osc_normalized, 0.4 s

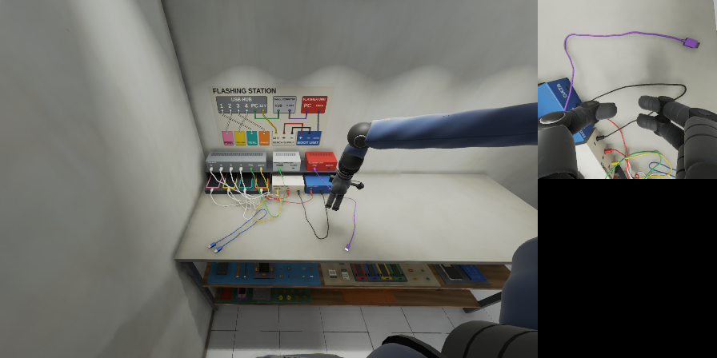R 670 -407 129, 12 -1 -99, -82 56 -11, 29, tips 0 -27 159, 15 25 160, -15 25 160. Base. Camera 140 -21 761, 76 -11 -65, -15 -99 0

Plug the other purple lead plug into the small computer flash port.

[-0.371, -0.083, -0.105, -0.030, 0.079, 0.966, 0.61, 0.000, 0.000, 0.000, 0.000, 0.000, 0.000, 0.000, 0.000, 0.000, 0.000, 0.000, 0.000]
